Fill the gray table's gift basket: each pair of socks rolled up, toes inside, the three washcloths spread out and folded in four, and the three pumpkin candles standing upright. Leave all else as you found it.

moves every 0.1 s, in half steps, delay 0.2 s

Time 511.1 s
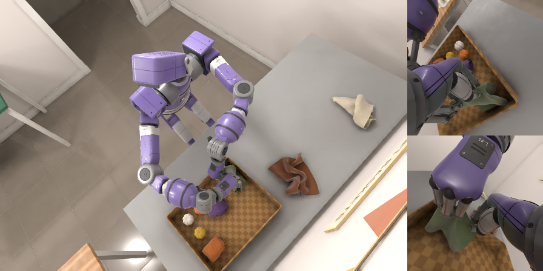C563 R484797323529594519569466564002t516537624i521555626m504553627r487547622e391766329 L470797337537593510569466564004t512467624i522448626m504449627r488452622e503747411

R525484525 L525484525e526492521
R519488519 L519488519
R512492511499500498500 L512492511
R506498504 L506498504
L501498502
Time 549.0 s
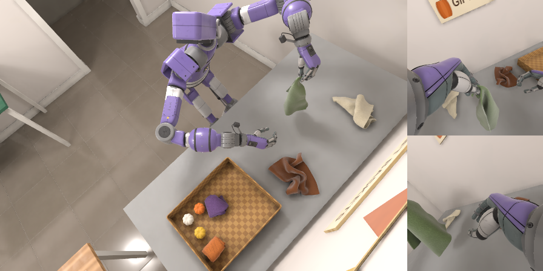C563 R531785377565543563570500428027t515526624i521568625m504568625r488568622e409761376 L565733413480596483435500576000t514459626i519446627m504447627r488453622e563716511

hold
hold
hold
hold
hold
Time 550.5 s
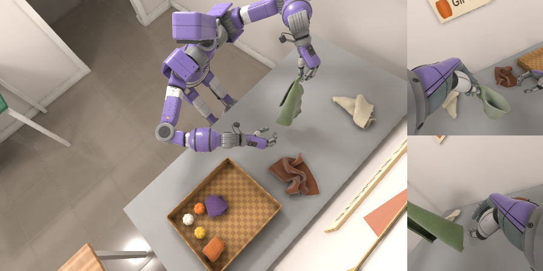C563 R531785377565543563570500428027t515526624i521568625m504568625r488568622e409761376 L565733413480596483435500576000t514459626i519446627m504447627r488453622e563716511

hold
hold
hold
hold
hold
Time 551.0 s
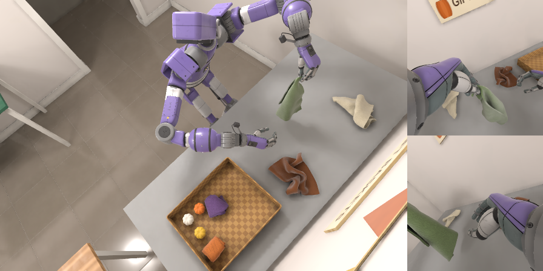C563 R531785377565543563570500428027t515526624i521568625m504568625r488568622e409761376 L565733413480596483435500576000t514459626i519446627m504447627r488453622e563716511

hold
hold
hold
hold
hold
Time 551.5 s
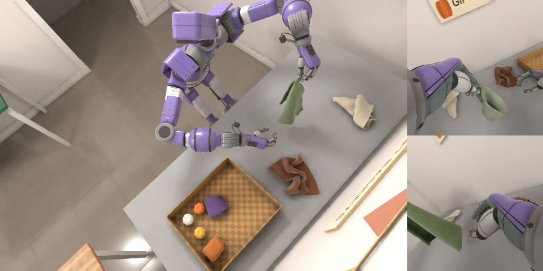C563 R531785377565543563570500428027t515526624i521568625m504568625r488568622e409761376 L565733413480596483435500576000t514459626i519446627m504447627r488453622e563716511

hold
hold
hold
hold
hold
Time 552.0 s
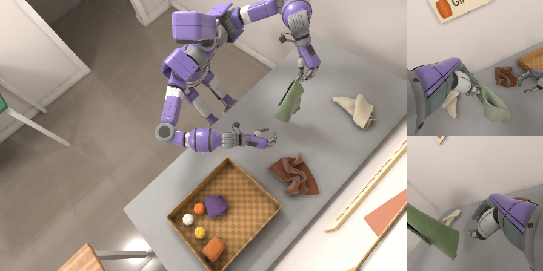C563 R531785377565543563570500428027t515526624i521568625m504568625r488568622e409761376 L565733413480596483435500576000t514459626i519446627m504447627r488453622e563716511

hold
hold
hold
hold
hold
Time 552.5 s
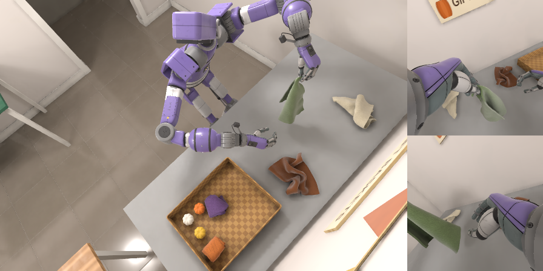C563 R531785377565543563570500428027t515526624i521568625m504568625r488568622e409761376 L565733413480596483435500576000t514459626i519446627m504447627r488453622e563716511

hold
hold
hold
hold
hold
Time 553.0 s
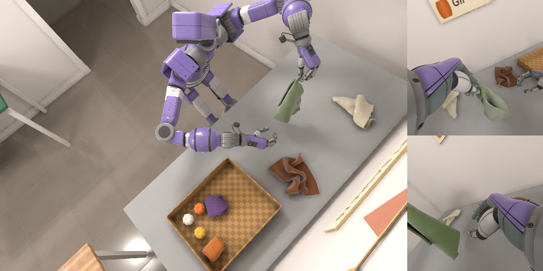C563 R531785377565543563570500428027t515526624i521568625m504568625r488568622e409761376 L565733413480596483435500576000t514459626i519446627m504447627r488453622e563716511

hold
hold
hold
hold
hold
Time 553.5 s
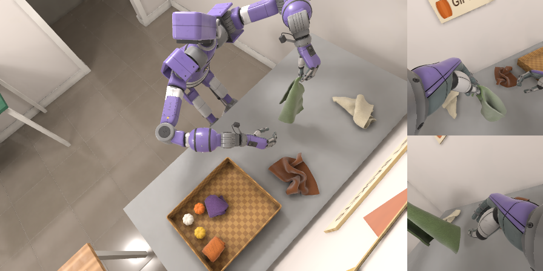C563 R531785377565543563570500428027t515526624i521567625m504568625r488568622e409761376 L565733413480596483435500576000t514459626i519446627m504447627r488453622e563716511

hold
hold
hold
hold
hold
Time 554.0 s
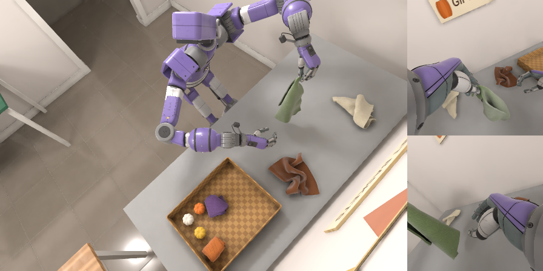C563 R531785377565543563570500428027t515526624i521568625m504568625r488568622e409761376 L565733413480596483435500576000t514459626i519446627m504447627r488453622e563716511

hold
hold
hold
hold
hold
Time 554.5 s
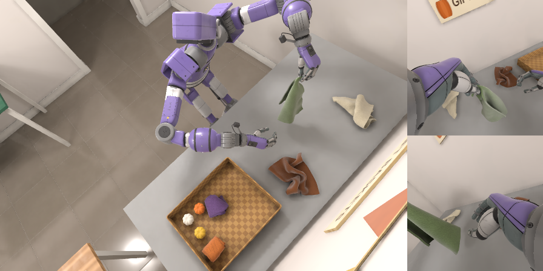C563 R531785377565543563570500428027t515526624i521568625m504568625r488568622e409761376 L565733413480596483435500576000t514459626i519446627m504447627r488453622e563716511

hold
hold
hold
hold
hold
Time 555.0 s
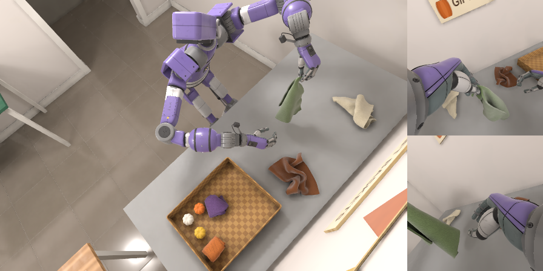C563 R531785377565543563570500428027t515526624i521568625m504568625r488568622e409761376 L565733413480596483435500576000t514459626i519446627m504447627r488453622e563716511

hold
hold
hold
hold
hold
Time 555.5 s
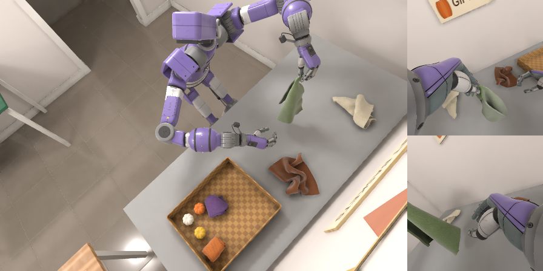C563 R531785377565543563570500428027t515526624i521568625m504568625r488568622e409761376 L565733413480596483435500576000t514459626i519446627m504447627r488453622e563716511

hold
hold
hold
hold
hold
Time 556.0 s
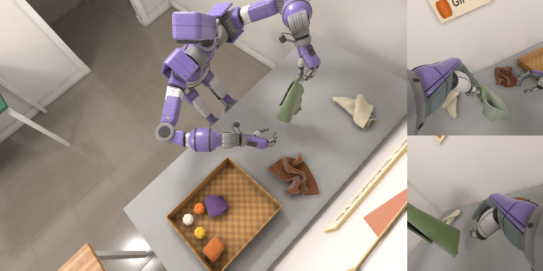C563 R531785377565543563570500428027t515526624i521568625m504568625r488568622e409761376 L565733413480596483435500576000t514459626i519446627m504447627r488453622e563716511

hold
hold
hold
hold
hold
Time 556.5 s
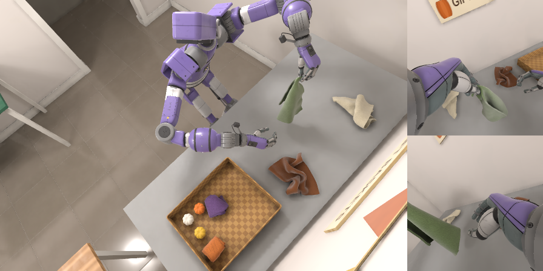C563 R531785377565543563570500428027t515526624i521568625m504568625r488568622e409761376 L565733413480596483435500576000t514459626i519446627m504447627r488453622e563716511

hold
hold
hold
hold
hold
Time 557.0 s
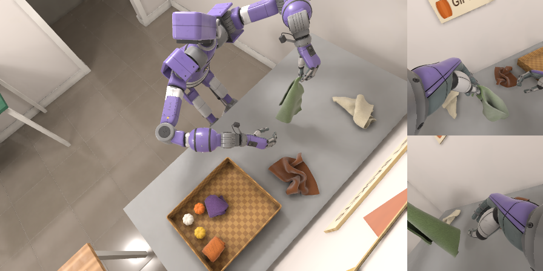C563 R531785377565543563570500428027t515526624i521568625m504568625r488568622e409761376 L565733413480596483435500576000t514459626i519446627m504447627r488453622e563716511

hold
hold
R501498508t500502500i500499500m500499500r500498500
R502494518500502500500i499500500m500501500r500496500
R505490532t501507499i500497500m500499500r500497500
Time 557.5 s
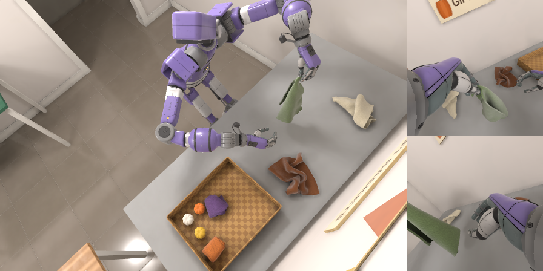C563 R531785377565543563570500428027t515526624i521567625m504568625r488568622e409761376 L565733413480596483435500576000t514459626i519446627m504447627r488453622e563716511

R508484544t500502500i500498500
R508482550499502503500t500503500m500499500
R508482556t501509497i500495498m500497499
R508482556498502501500t500499500i500499500m500497500e510504499
R508482556498502501500t500504499i500497500m500499500
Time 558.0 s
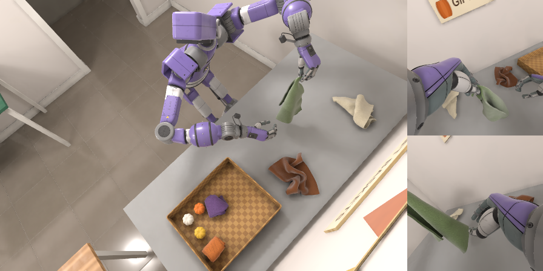C563 R533782387565544562569500427020t515531624i521565625m504567625r488564622e409759376 L565733413480596483435500576000t514459626i519446627m504447627r488453622e563716511

R510480554t500509498i500495499m500498500
R510482554499502503500t500498500i500501500m500500501
R510482554t499493502i500503501m500499501
R511486551499502503500
R519494549
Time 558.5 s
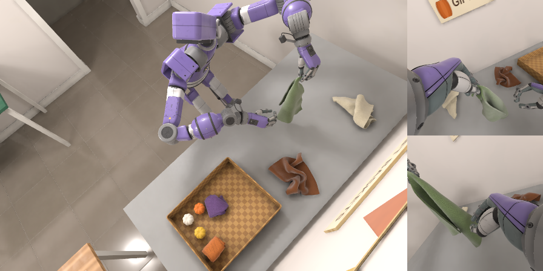C563 R535777401566546560567500426011t516537622i521561624m504564625r488564622e413762376 L565733413480596483435500576000t514459626i519446627m504447627r488453622e563716511

R525504544
R530514538
R530520532
R528522526
R525520523e534520506
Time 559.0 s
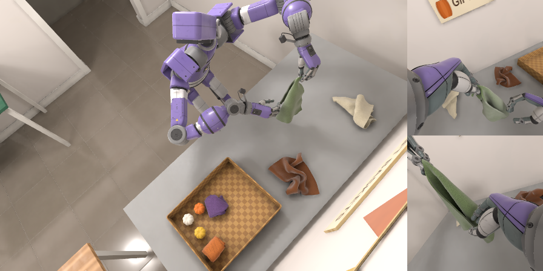C563 R541777413566546559567500426018t515530624i521564625m504564626r488564622e422768376 L565733413480596483435500576000t514459626i519446627m504447627r488453622e563716511

R523516520
R520512516
R515510512
R510506509
R504504505
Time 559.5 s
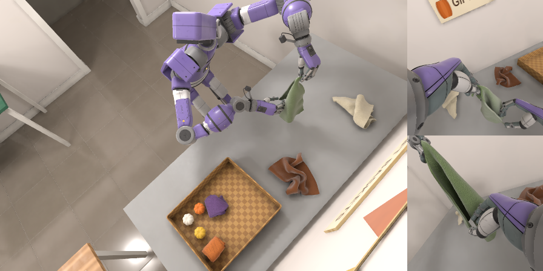C563 R547782418566546559567500426018t515530624i521564625m504564626r488564622e431774378 L565733413480596483435500576000t514459626i519446627m504447627r488453622e563716511

hold
hold
Rt500503500i500497500m500497500r500497500
Rt500506500i500495500m500494500r500495500
Ri500495500r500495500
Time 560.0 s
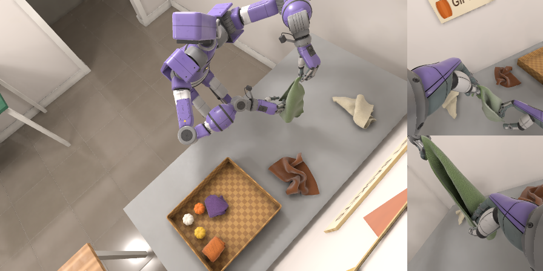C563 R548783419566546559567500426018t515530624i521564625m504563626r488564622e432775378 L565733413480596483435500576000t514459626i519446627m504447627r488453622e563716511

Rt500505500i500495500m500494500r500495500
Rt500505500i500495500m500494500r500495500
Rt500505500i500494500m500494500r500495500
Rt500505500i500494500m500494500r500495500
Rt500507499i500493499m500493499r500495500
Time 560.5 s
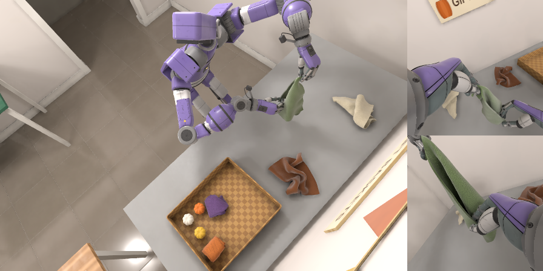C563 R548783419566546559567500426002t515538625i521556626m504554626r488556622e432775378 L565733413480596483435500576000t514459626i519446627m504447627r488453622e563716511

Rt501508499i500492498r500494500
Rt501510497i499494498m501496498r500495500
Rt502519493i499489496m501493496
Rt502527489i498485494m501491495
Rt503528489i498484494
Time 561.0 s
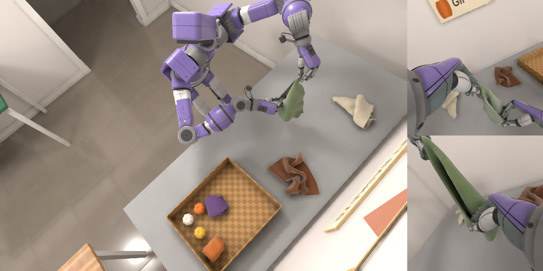C563 R548783419566546559567500426000t515538626i521552626m504551627r487548622e432775378 L565733413480596483435500576000t514459626i519446627m504447627r488453622e563716511

hold
Rt503527489
hold
hold
hold
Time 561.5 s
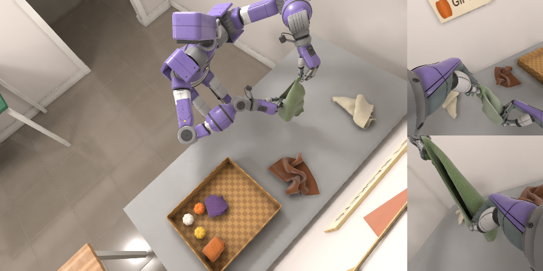C563 R548782419566546559567500426000t514539626i519551626m503551626r487547622e432775378 L565733413480596483435500576000t514459626i519446627m504447627r488453622e563716511

hold
hold
hold
hold
hold
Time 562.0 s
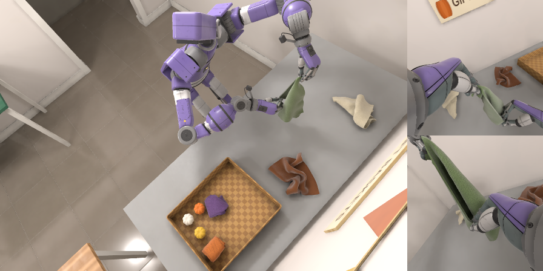C563 R548782419566546559567500426000t514539626i519551626m503551626r487547622e432775378 L565733413480596483435500576000t514459626i519446627m504447627r488453622e563716511

hold
hold
hold
hold
hold
